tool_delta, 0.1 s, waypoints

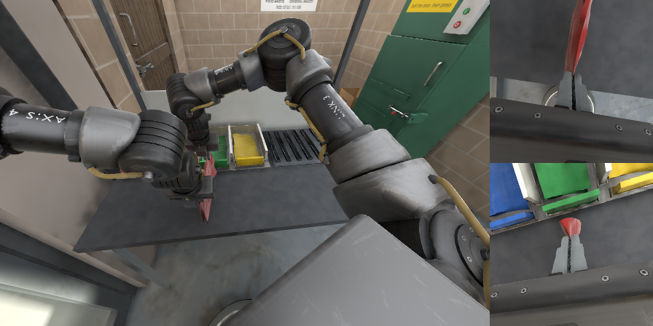R -148 415 483, -2 94 34, 100 0 7, 2. L -135 415 290, -2 94 35, 100 0 6, 2. Base. Head -32 43. Camera 564, 0 68 73, 100 0 0

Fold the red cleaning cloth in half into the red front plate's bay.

R511500470500500499498 L511500470500499500498 B499500500 E501500
